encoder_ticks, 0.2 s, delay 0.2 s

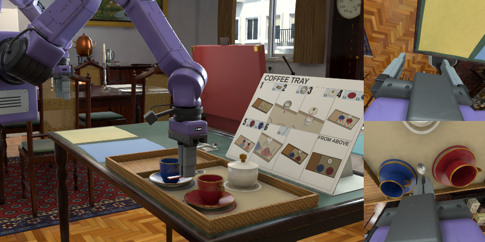R joints 152 26 -59 108 30 -43 -51, 259 -616 61, 0 -1 -100, -26 -96 1, 7. L joints 158 -11 -11 113 34 -56 -19, 461 278 153, 0 0 -100, -26 -97 0, 94. Torso joints 694. Base. Camera -433 -1271 342, 71 69 -17, 70 -72 0
3773,2348,1380,3278,2394,1562,1469,7,3848,1929,1922,3337,2432,1410,1826,94,694,0,0,2048

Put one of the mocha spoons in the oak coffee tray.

3762,2364,1388,3273,2392,1579,1463,0,3848,1928,1922,3337,2432,1410,1827,94,694,0,0,2048
